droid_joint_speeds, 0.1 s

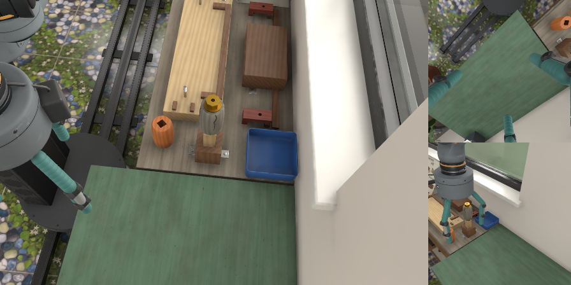R joints 31 31 11 106 -21 75 -84, 336 -358 389, 0 0 -100, 0 100 0, 128. Torso joints 864. Base. Camera 564 -538 872, 0 49 -87, 99 9 5

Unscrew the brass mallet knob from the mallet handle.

[-0.33, 0.04, -0.08, 0.18, 0.04, -0.14, 0.60, 0.22, 0.000, 0.000, -0.003, 0.00]
